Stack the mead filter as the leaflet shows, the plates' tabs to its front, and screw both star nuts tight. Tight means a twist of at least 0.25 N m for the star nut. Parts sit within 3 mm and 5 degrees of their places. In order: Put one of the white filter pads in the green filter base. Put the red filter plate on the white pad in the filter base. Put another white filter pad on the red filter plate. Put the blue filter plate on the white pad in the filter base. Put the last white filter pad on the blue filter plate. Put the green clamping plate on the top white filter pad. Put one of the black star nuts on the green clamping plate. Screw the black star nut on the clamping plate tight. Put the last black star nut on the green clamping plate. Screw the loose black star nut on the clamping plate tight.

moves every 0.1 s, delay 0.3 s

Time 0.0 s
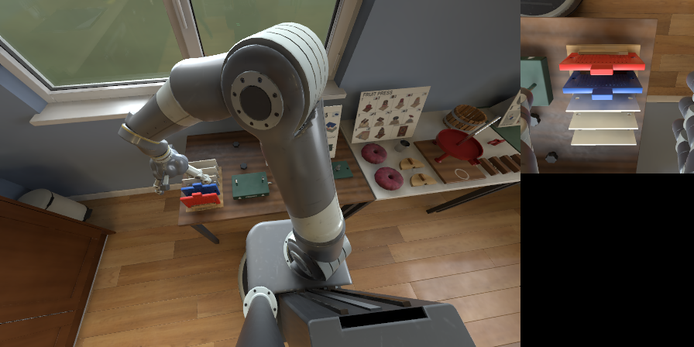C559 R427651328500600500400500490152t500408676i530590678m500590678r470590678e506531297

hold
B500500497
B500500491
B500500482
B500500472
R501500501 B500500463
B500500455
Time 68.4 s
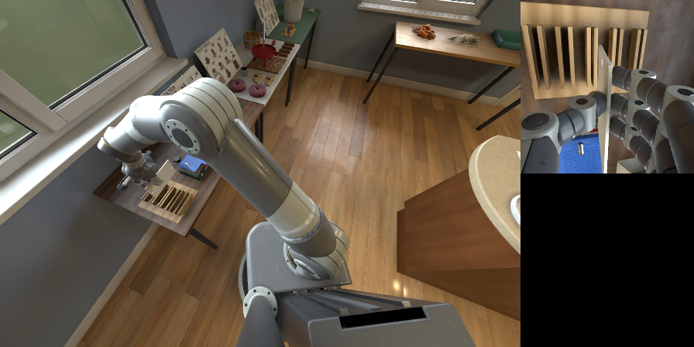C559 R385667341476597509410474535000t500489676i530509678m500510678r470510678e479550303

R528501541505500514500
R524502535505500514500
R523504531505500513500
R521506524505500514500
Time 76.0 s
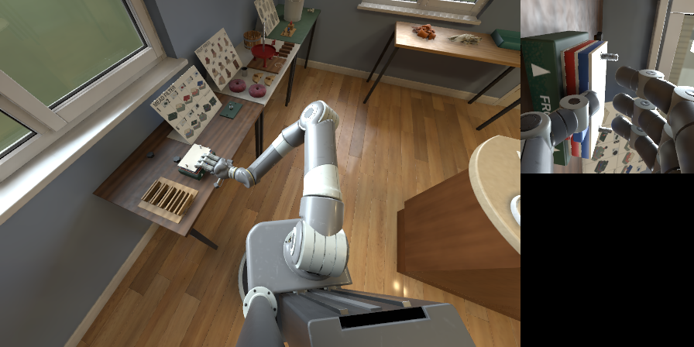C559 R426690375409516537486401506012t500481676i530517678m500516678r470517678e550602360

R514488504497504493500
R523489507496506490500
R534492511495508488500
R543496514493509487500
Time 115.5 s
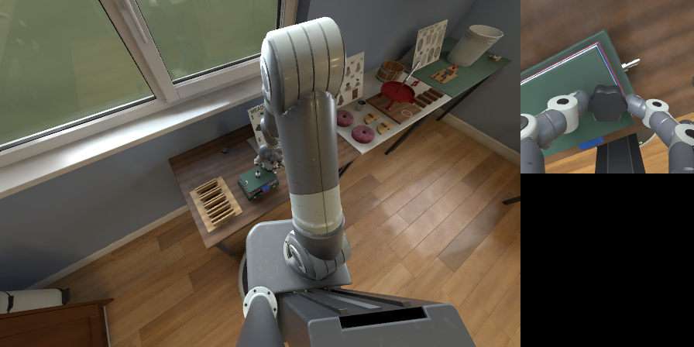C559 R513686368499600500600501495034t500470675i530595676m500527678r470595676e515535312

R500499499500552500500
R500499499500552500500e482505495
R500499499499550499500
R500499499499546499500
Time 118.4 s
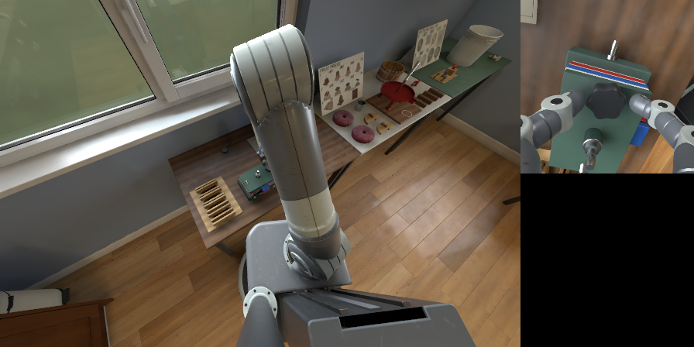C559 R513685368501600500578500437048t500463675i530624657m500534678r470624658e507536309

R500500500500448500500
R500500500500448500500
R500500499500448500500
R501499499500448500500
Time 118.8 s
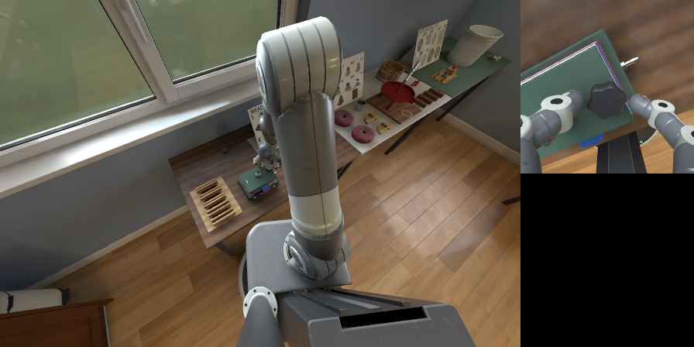C559 R513685368500600500599500514048t500463675i530624657m500534678r470624657e515535311

R500499500499449500500
R500500501499448500500
R500500500500448500500
R501500500500448500500
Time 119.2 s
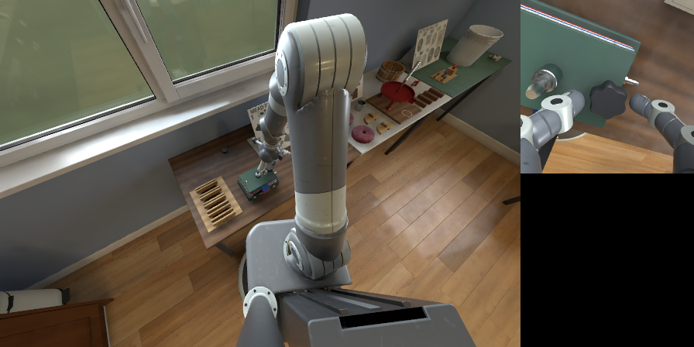C559 R513685368500600500557499582048t500463675i530624657m500534678r470624657e522534313

R500500500500448500500
R500500500499448500500
R500500500499448500500
R500500500500448501500
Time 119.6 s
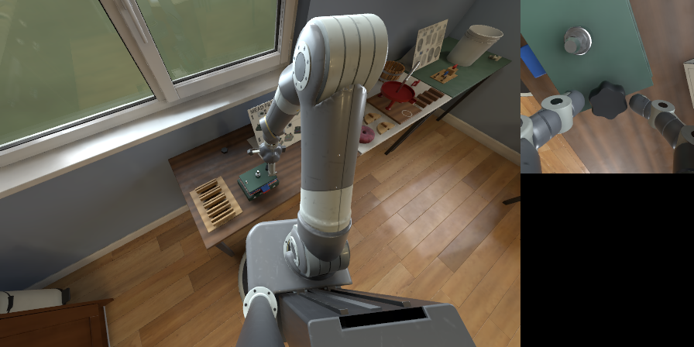C559 R513685368501600500479500598048t500463675i530624657m500534678r470624657e529534314

R501500500500449500500
R501500500500448500500
R500500500500448500500
R500500500500448500500
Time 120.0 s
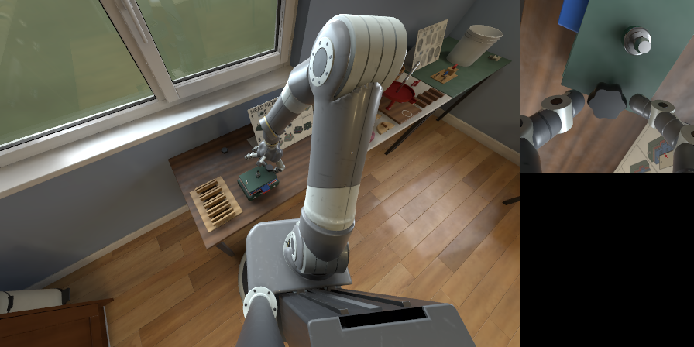C559 R513685368500600500414500551048t500463675i530624657m500534678r470624657e536535316

R500500500500448500500
R500500500500448500500
R500501499499448500500
R500501500500448500500
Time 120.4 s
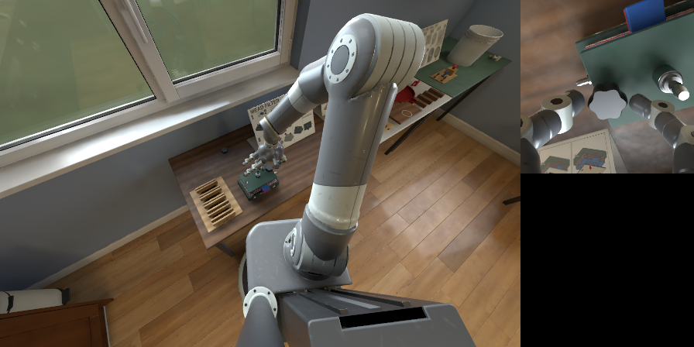C559 R513685368500600500404500472048t500463675i530624657m500534678r470624657e543536318

R500502500500448500500
R500502500500449500500
R500502500500453500500
R500501500500459500500
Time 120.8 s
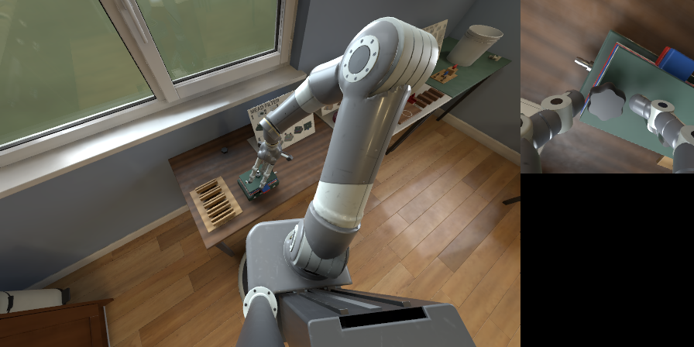C559 R513685368500600500455500411048t500463675i530624657m500534678r470624657e551538320

R499500500500476500500
hold
R500500500
hold
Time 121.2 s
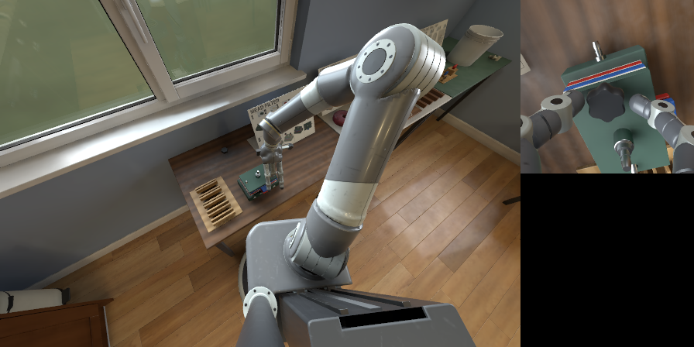C559 R513686368500600500526500403048t500463675i530624657m500534678r470624657e557541322

Rt500503500m500496500
Rt500511500m500488500
hold
Rt500503500m500496499r500500501
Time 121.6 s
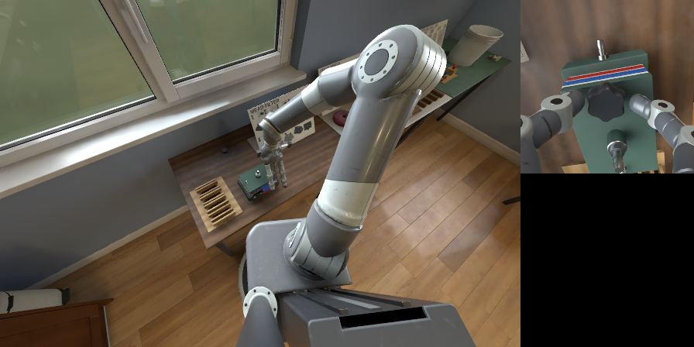C559 R513686368500600500532500405048t500463675i530624657m500534678r470624657e558541322

Rt500511496i500495504m500482493r500496504
Rt500521492i500493506m500467485r500493506
R500500500500503500500t500526489i500492506m500461481r500493506
R500500500500518500500i500492506m500462482r500492506
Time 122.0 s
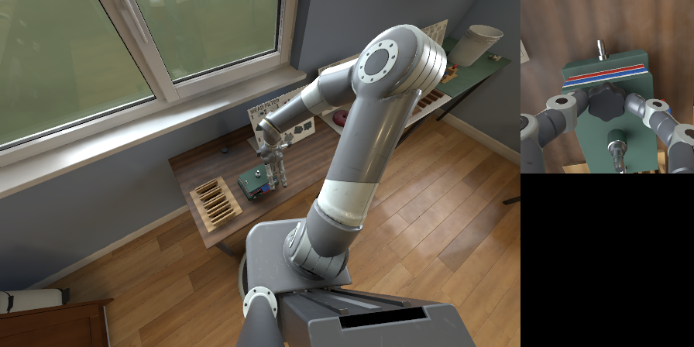C559 R513686368500600500531500405038t500468676i530624657m500529679r470625657e558541322

R500500500500535500500t500527490i500492506m500460482r500492506
R501499500500546500500i500492505r500492506
R501499499500551500500i500492505r500492505
R501499499500552500500i500492505r500492505
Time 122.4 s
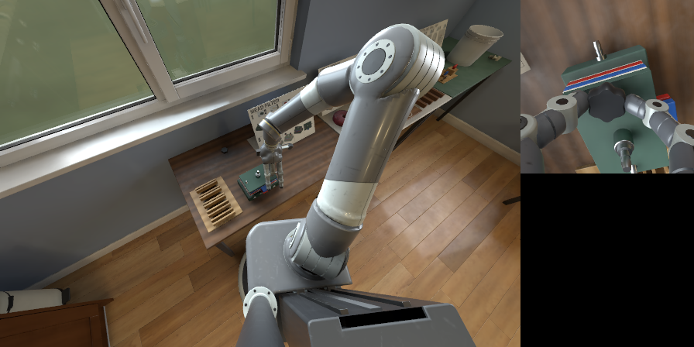C559 R513686368500600500512500401035t500469675i530615664m500527677r470616664e557541322

R501499499500552500500i500492505r500492505
R501499499500553500500i500492504r500492505
R501499499500553500500i500492504r500493504
R501499499500553500500i500493504r500496502
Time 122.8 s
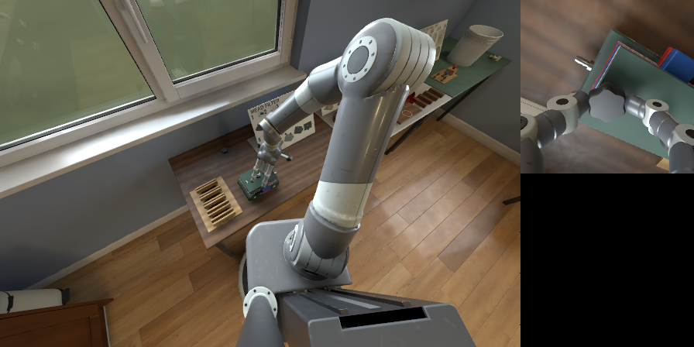C559 R513686368500600500439500421035t500470675i530606670m500527677r470606670e550538320

R501499499500553500500
R500499499500552500500i500497502r500498501
R500499499499552500500
R500499499499553500500
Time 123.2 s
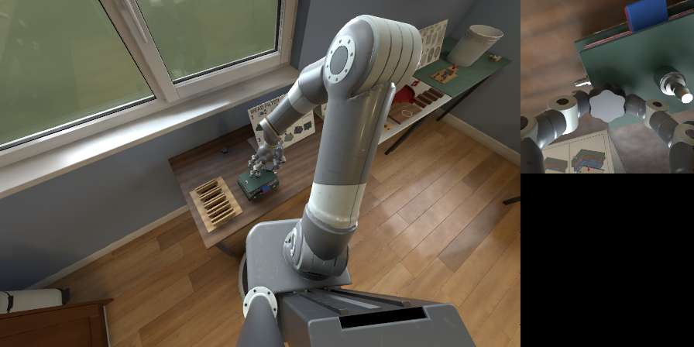C559 R513686368500600500400500491035t500470675i530597675m500528677r470599675e542536318

R500499499500553500500
R500499499500552500500
R500499499500553500500
R500500499500553500500
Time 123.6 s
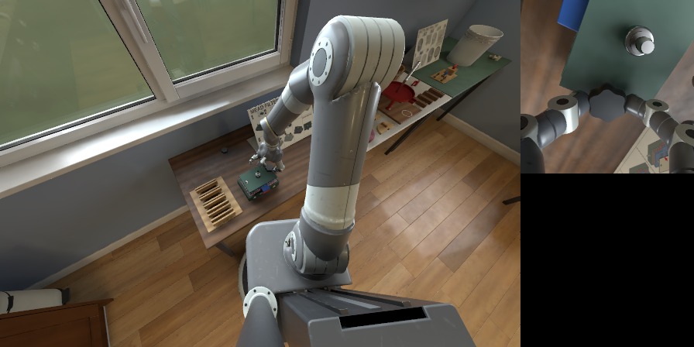C559 R513686368500600500426500567035t500470675i530595676m500528677r470598675e535535317

R500499499500552500500
R500499499500552500500
R500500499500553500500
R500499499500552500500
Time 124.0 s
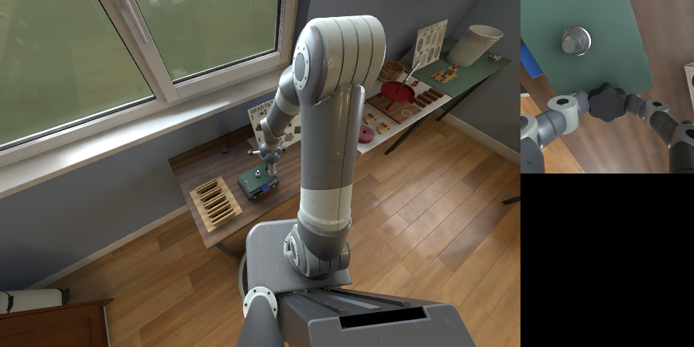C559 R513686368500600500498500600035t500470675i530595676m500528677r470598676e528535315

R500499500499552500500
R500500500499552500500
R500499500500552499500
R500499499500552499500
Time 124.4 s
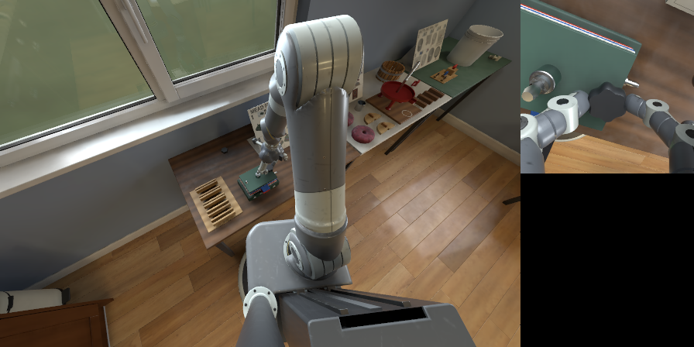C559 R513686368500600500572500569035t500470675i530595676m500528677r470598676e521535313

R500500500500552500500
R501500500501552500500e486502496
R501499499501553500500
R501499499500553500500
